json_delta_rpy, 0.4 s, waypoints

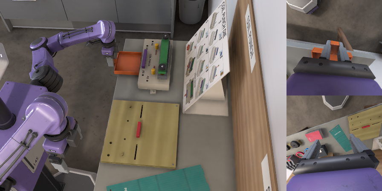R 346 -100 354, 0 1 -100, 1 100 1, 94. L 227 546 3, 0 0 -100, -11 99 0, 25. Base. Camera 677 -423 1148, -18 56 -81, 97 23 -6

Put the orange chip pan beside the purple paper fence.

{"right": {"position": {"x": 0.2, "y": -0.4, "z": -0.1}}, "left": {"position": {"x": 8.6, "y": 1.0, "z": 1.1}, "rotation": {"roll": 0.0, "pitch": -0.1, "yaw": 0.0}, "grip": 0.01}, "base": {"forward": -0.2, "left": 0.0, "turn_left": 0.0}}
